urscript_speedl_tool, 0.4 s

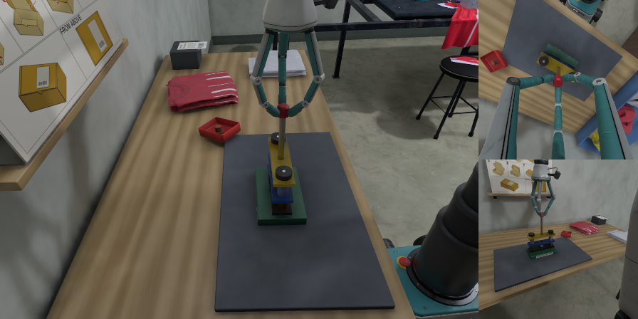R 67 301 498, 0 100 0, -1 0 -100, 17, tips 0 -16 199, 13 7 198, -13 7 198. Camera 542, -2 64 77, 100 4 0

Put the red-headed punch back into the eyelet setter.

speedl(in_tool([0.000, 0.003, 0.024, 0.00, 0.00, 0.00]), a=5)
rq_move(252)
set_thumb([0.000, 0.000, 0.000])
set_index([0.000, 0.000, 0.000])
set_middle([0.000, 0.000, 0.000])
